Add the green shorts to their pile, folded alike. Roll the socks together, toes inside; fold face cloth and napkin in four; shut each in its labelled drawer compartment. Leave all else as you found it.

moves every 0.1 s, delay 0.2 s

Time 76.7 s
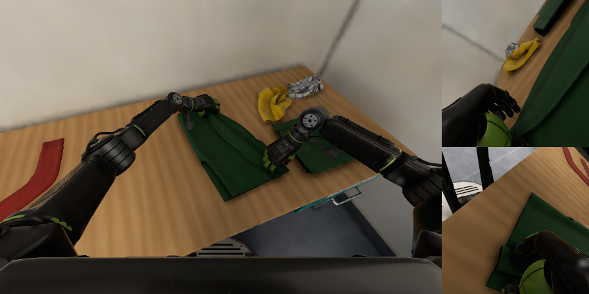C554 R556636329522597508411524462040t515520624i521574625m504574625r487575621l473577610e614579281 L489635401517589541412532466040t515481625i521426625m504426625r487425622l473423610e432584307 E500554

R510499503 L514498502505500498500
R510498503 L514498502504500498500
R510497504 L513497501504500498500
R510497504 L513497501505500498500
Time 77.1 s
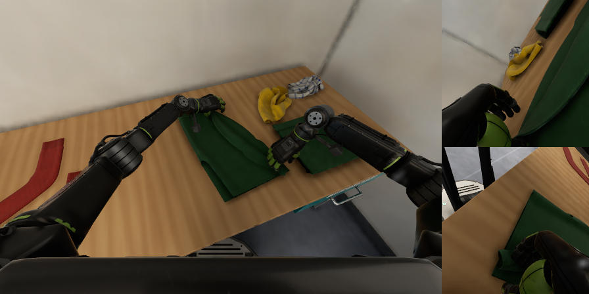C554 R561636331522597508411524462040t515520624i521575625m504574625r487575621l473577610e615578280 L496634403519586548413537469040t515481625i521426625m504426625r487425622l473423610e437586306 E500554

R509498503 L511497501504500498500
R508498502 L510497500503500498500
R506497502500500499500 L507497500503500499500
R503497501 L505498500t501499500
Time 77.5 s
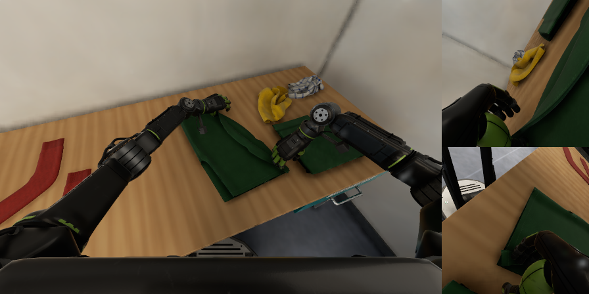C554 R565635333522597508411524462040t515520624i521574625m504574625r487575621l473577610e615577279 L502634404522582553414541471040t515481625i521426625m504426625r487425622l473423610e442587306 E500554

R501498500 L502497499501500499500
L500497498501500499500
R499499499
hold
